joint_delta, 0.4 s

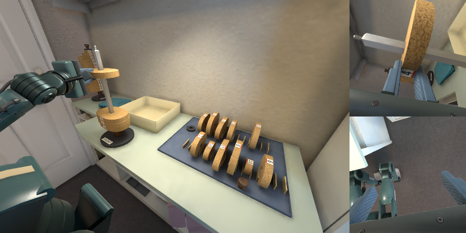R joints 0 106 30 120 -60 106 -141, 300 -358 222, 0 0 -100, 0 -100 0, 110. L joints 111 123 -81 125 43 -43 -45, 348 614 334, 86 51 -1, -1 -1 -100, 21. Torso joints 249. Base. Head 34 28. Camera 104 51 425, 73 50 -47, 56 -83 0

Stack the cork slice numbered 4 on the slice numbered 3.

R499499499502498498500500 L587583275529302593577495 T502 B500500500 E501500
